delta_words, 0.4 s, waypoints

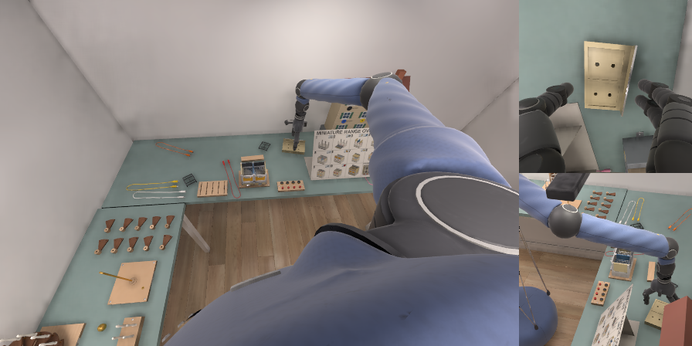R 236 856 926, 0 100 0, 14 0 99, 110, tips 0 -67 176, 15 65 178, -15 66 178. Base. Camera 935, 0 80 61, 100 0 0

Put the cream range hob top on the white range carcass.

R left 1 down 40 away 3 cw 2 close 1t500500500i500500500m500500500
